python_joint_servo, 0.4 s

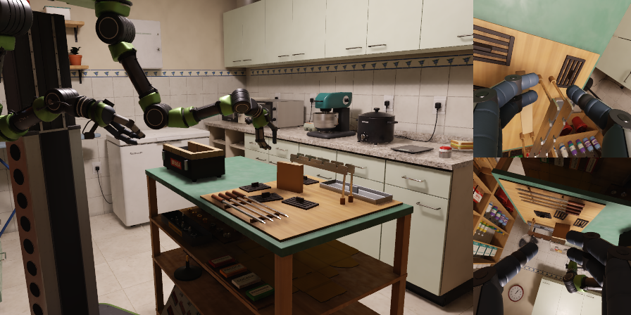R joints -11 -29 141 1 -35 -133, 439 -83 288, 53 59 -60, -84 41 -34, 34, tips 0 -26 146, 12 25 147, -12 25 147. L joints 18 19 87 -46 -65 -119, 625 505 186, 23 29 -93, 27 90 34, 33, tips 0 26 145, 12 -24 146, -12 -25 146. Torso joints 792. Base. Camera 1212 -897 440, -46 86 -20, 88 47 -2
right.servo_j([-0.189, -0.512, 2.459, 0.014, -0.617, -2.316])
right.gripper.move(0.034)
right.move_thumb(0.000, -0.026, 0.146)
right.move_index(0.012, 0.025, 0.147)
right.move_middle(-0.012, 0.025, 0.147)
left.servo_j([0.317, 0.334, 1.516, -0.803, -1.136, -2.075])
left.gripper.move(0.033)
left.move_thumb(0.000, 0.026, 0.145)
left.move_index(0.012, -0.024, 0.146)
left.move_middle(-0.012, -0.025, 0.146)
torso.move(0.792)
base.move(0.000, 0.000, 0.000)

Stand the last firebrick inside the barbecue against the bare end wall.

right.servo_j([-0.196, -0.522, 2.467, 0.001, -0.613, -2.304])
right.move_index(0.012, 0.025, 0.146)
left.servo_j([0.320, 0.327, 1.529, -0.799, -1.137, -2.081])
base.move(0.080, -0.047, 0.001)
